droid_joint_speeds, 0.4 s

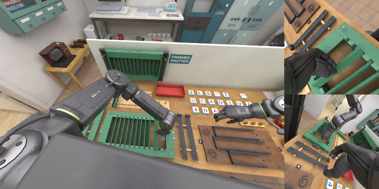R joints 102 89 -117 111 122 -64 -78, 369 -338 232, 0 0 -100, 4 100 0, 40, tips 13 13 104, 20 66 105, 5 66 105, -8 34 56, -18 33 50. L joints 72 1 -118 100 64 -64 27, 291 -52 57, -7 56 -83, -12 82 56, 3, tips 13 -31 104, 19 -46 106, 6 -46 105, -8 -35 47, -18 -35 42. Torso joints 830. Base. Camera 123 13 689, 56 13 -82, 22 -98 0

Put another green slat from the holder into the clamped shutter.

[0.00, 0.00, 0.00, 0.00, 0.00, 0.00, 0.00, 0.50, 0.000, 0.000, 0.000, 0.000, 0.000, 0.000, 0.000, 0.000, 0.000, 0.000, 0.000, 0.000, 0.000, 0.000, 0.000, -0.14, 0.13, -0.01, 0.01, -0.17, 0.01, -0.04, 1.00, 0.000, 0.000, 0.000, 0.000, 0.000, 0.000, 0.000, 0.000, 0.000, 0.000, 0.000, 0.000, 0.000, 0.000, 0.000, -0.001, 0.000, 0.000, 0.000]
